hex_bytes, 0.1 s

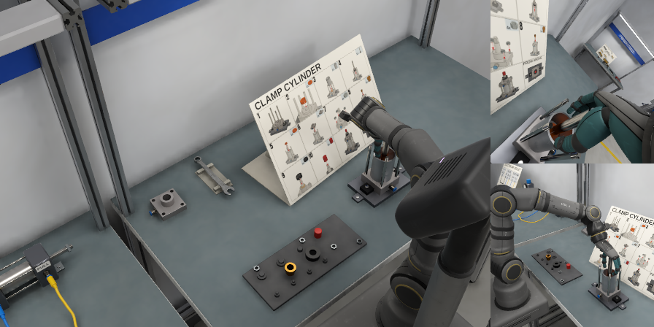R 323 1081 1068, 1 100 0, 79 -1 61, 42, tips 12 12 105, 20 67 105, 5 67 105. Base. Camera 1220, -2 72 69, 100 3 0

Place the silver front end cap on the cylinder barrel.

8018017738008008006CA800800800800800800800800800800800800
